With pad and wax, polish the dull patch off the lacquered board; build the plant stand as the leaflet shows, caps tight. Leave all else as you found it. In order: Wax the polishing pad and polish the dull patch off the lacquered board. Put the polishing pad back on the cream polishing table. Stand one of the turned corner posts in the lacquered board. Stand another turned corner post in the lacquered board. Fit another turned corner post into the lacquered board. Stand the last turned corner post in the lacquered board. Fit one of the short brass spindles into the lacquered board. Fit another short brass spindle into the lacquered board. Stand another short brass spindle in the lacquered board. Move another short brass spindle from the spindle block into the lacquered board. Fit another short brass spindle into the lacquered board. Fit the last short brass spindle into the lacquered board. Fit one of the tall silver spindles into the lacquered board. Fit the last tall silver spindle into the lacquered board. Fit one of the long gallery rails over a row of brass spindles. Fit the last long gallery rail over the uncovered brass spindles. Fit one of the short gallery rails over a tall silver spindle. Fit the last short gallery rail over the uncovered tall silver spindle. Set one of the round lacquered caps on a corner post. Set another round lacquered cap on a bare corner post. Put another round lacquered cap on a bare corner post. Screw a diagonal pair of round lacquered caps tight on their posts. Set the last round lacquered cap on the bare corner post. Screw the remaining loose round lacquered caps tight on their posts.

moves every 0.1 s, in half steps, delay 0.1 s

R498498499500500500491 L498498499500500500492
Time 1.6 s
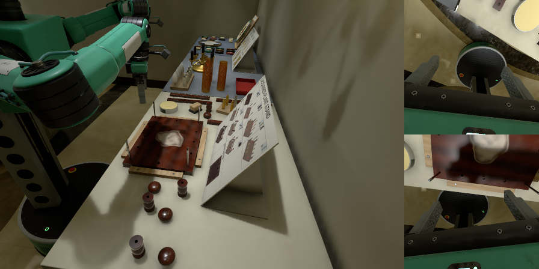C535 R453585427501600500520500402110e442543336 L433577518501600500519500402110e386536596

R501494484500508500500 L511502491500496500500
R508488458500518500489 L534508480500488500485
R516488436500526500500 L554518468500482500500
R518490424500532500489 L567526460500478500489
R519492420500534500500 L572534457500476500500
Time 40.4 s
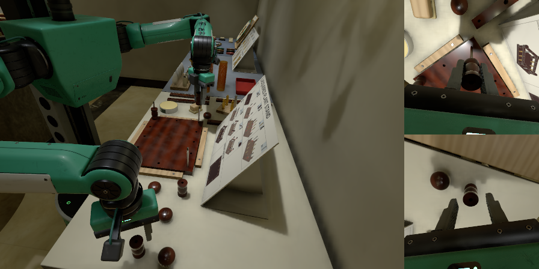C535 R473614308500600500406500466049e379557310 L506599447501600500562499422027e501541539

R499498502
hold
L499500502
L501504503501500498500
L501508503
L499510502
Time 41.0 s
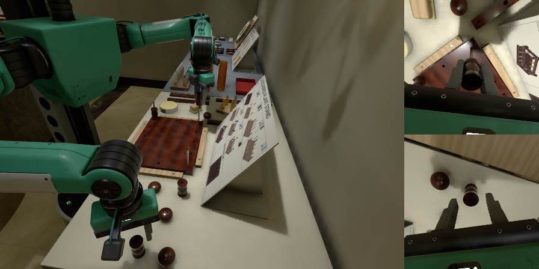C535 R473614308500600500406500466049e379557310 L506600447501600500562499422027e501541539

L499510504
L499510504
L499514502
L499518502
L497516501
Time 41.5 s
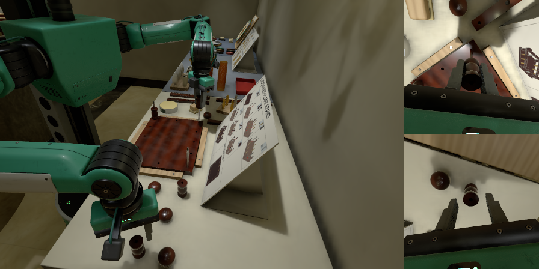C535 R473614309500600500406500466049e379557310 L506604447501600500562499422027e502543539

hold
hold
R499518502 L499526502
R499540502 L499548502
R501550503 L499570502e505530493
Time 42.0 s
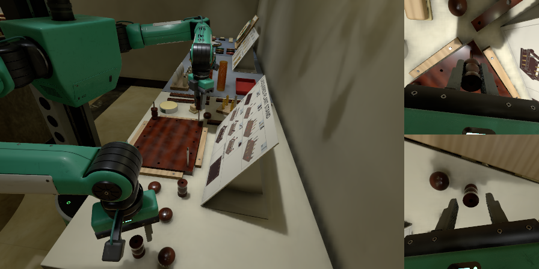C535 R473617309500600500406500466049e379558310 L506606447502600500562499422027e502544539

R503548503 L500566500
R499532504 L497542501
R497518503499500497460 L497530501
R497506501501500498460 L497522501
R499500502500500500465 L497516501
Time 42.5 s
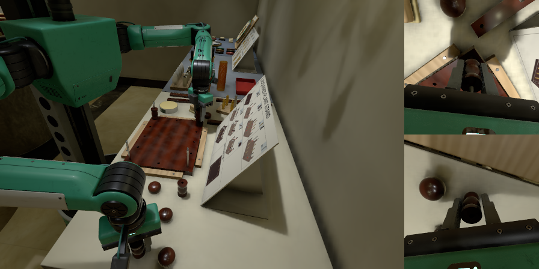C535 R473627309501600500406500466027e380562311 L506621447501600500562499422027e503551538

L498510499
L498506499501500498516
L497502501
hold
L499498502500500500500
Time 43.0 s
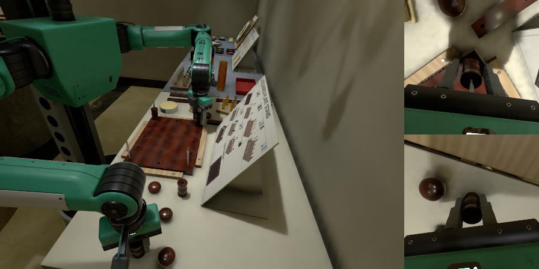C535 R474627309500600500406500466027e380562311 L506623447502600500562499422043e503552538

L499498502
hold
R497494503
R495474509e500488500
R493450521e496478499 L499494502
R485438543 L499472504
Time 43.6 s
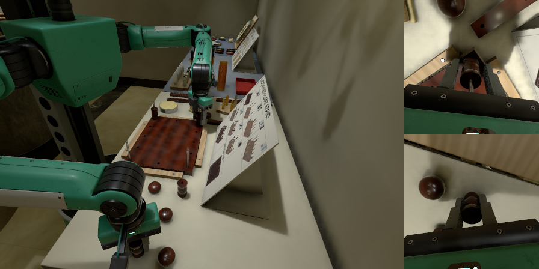C535 R473625309500600500406500466027e379561311 L506623447501600500562500422043e503552538

R478442562 L500448506
R473446577 L507432511500504500500
R470454585 L516434522500508500494
R467462588 L535454546500516500500e490480541
R468464591502500501500e496488499 L550476568499522502495e486492559
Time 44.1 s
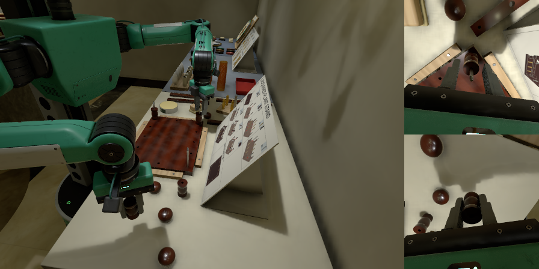C535 R467611326501600499406500466027e375556310 L508610449502600500560499420037e502546541

R468468593e502486501 L560488578499526502500e485502562
R468470593e509486503 L560494578500526500500
R468474593 L558496575500524500500e485506550
R468476593e521490505 L558498575500524500500
R467476594e526494505 L556500570500520500500
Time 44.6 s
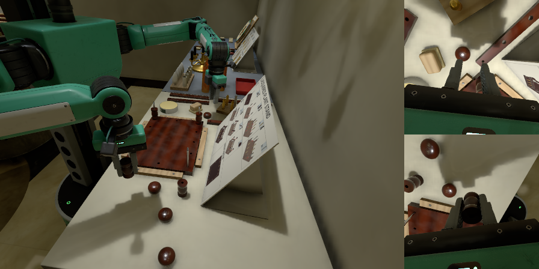C535 R459603350501600499406500466027e374552310 L523607469500600500540500408032e498546557

R466482592 L547506565500516500500
R470484587 L540506554499510497500
R471490579 L532512543500504500500
R474492567 L517506523500502500500
R479498554
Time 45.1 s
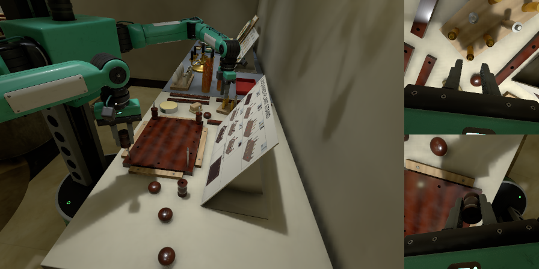C535 R450598374501600499406500466027e382550311 L536609485500600499528499404032e494548567

R487502531 L498498499
R494500511 L498498499
hold
hold
R500504500
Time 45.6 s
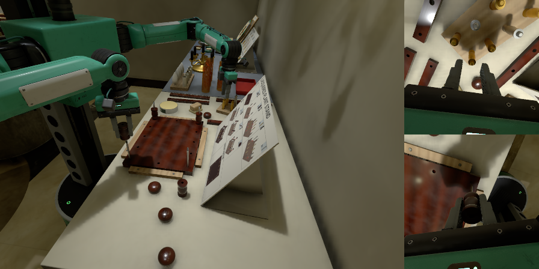C535 R448598382501600499406500466027e386550312 L537609486500600499528499404032e494549568

R500508500
R500510500
R497510501
R497510501
R497510501
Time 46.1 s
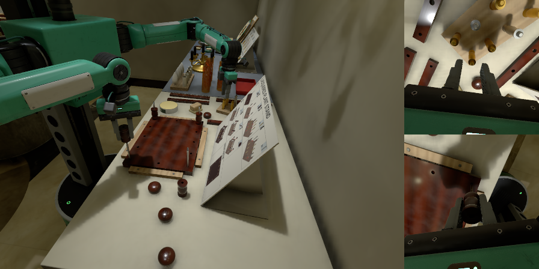C535 R448601382500600499406500466027e386551312 L537609486500600499528499404032e494549568

R497514501
R497518501
R498512499
hold
hold
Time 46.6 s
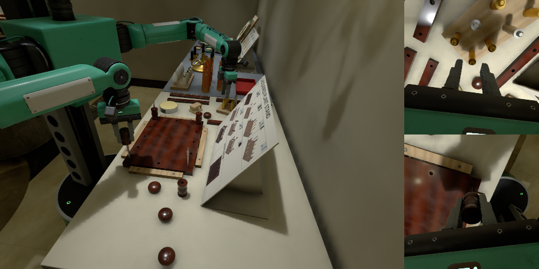C535 R448604382501600499406501466027e386552312 L536609486500600499528499404032e494549567

hold
R500504500
R500502500
R501500503
R501500504
R497500503
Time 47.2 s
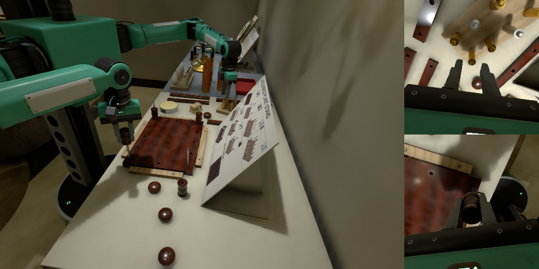C535 R448604382500600499406500466027e386553312 L537609486500600499528499404032e494549567

R495500502
R493500502
R492500499e499494502
R495500496
R498500495
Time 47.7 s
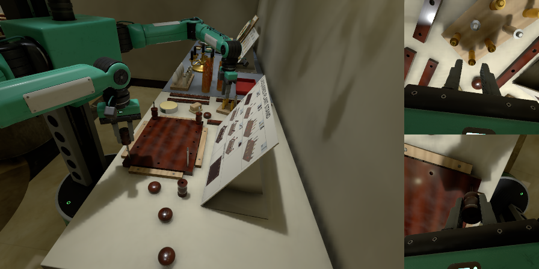C535 R448604382501600499406501466027e386552312 L537609486500600499528499404032e494549568

R501500496
R503500497498500499500
R503500499
R502500501
R499500502
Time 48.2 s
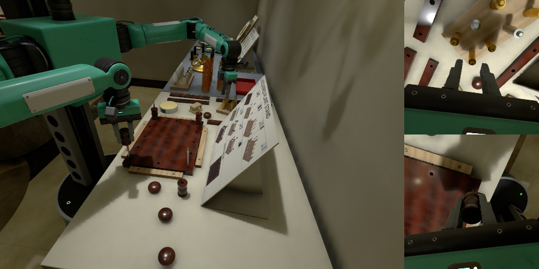C535 R448604381501600499406500465027e386552312 L536609486500600499528499404032e494549567

R497502503
R497504503
R497506501
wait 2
R497504501
R499502504
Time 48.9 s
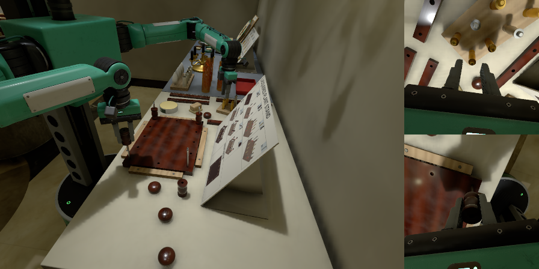C535 R448604382501600499406501466027e386552312 L537609486500600499528499404032e494549567

R498500506
R496500505
R495500502
R493500502
R494500498
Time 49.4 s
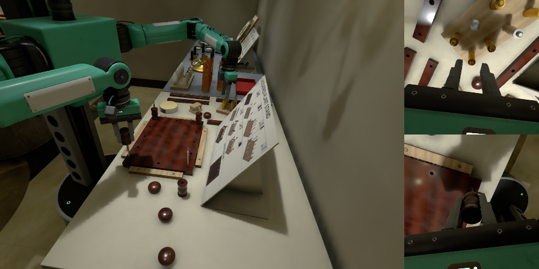C535 R448604382501600499406501466027e386552312 L537609486500600499528499404032e494549567

R495500496
R497500497
R499500496
R503500497
R504500499
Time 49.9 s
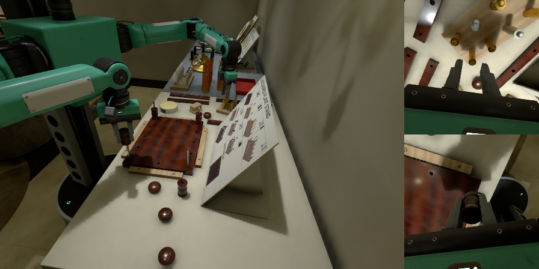C535 R448604382501600499406501465027e385552312 L537609486500600499528499404032e494549568

R502500501
R501500503
R499498504
R497498501
R496500501
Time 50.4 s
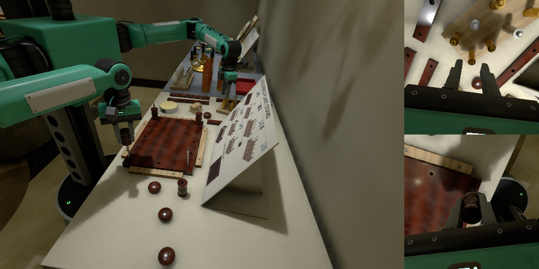C535 R448604382501600499406500466027e386552312 L537609486500600499528499404032e494549567

R496504501
hold
hold
hold
R498522499
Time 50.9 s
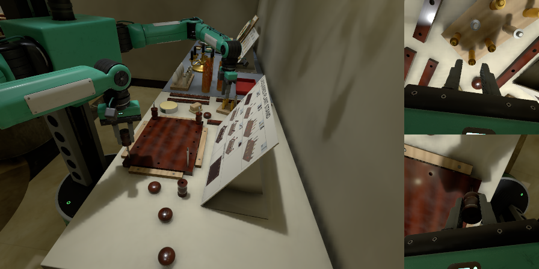C535 R448605382501600499406501465027e386552312 L537609486500600499528499404032e494549567

R497544501
R497554501
R497552501
R497544501
R497532501
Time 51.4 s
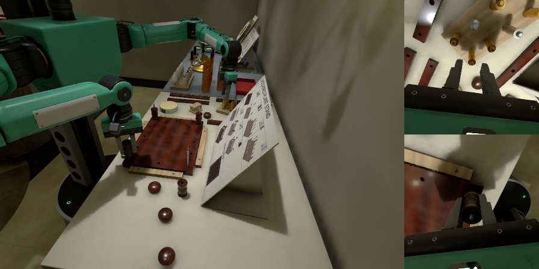C535 R448617382501600499406500466027e386557312 L537609486500600499528499404032e494549568

R497522501
R497514501e504500501
R497510501
R497506501500500500516
hold
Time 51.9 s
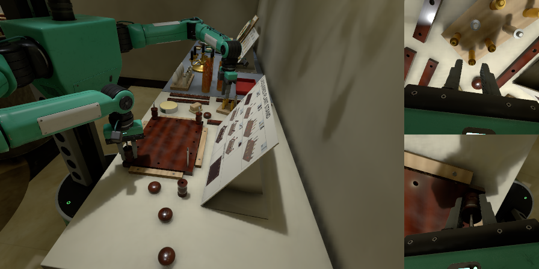C535 R448622382501600499406501466030e386559312 L537609486500600499528499404032e494549568

hold
hold
R500494500
R500470500
R497440501
R499416502
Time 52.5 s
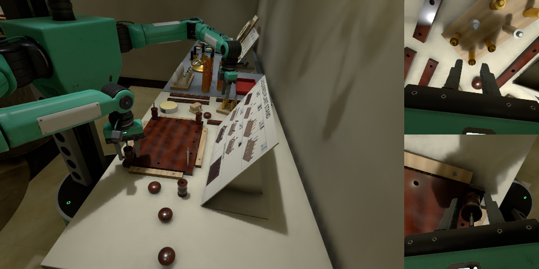C535 R448620382501600499406500466043e386559312 L537609486500600499528499404032e494549568

R504408499500500500504
R529418491
R554440479e528472512
R574476464e528486510
R582508452500500500503e530502511
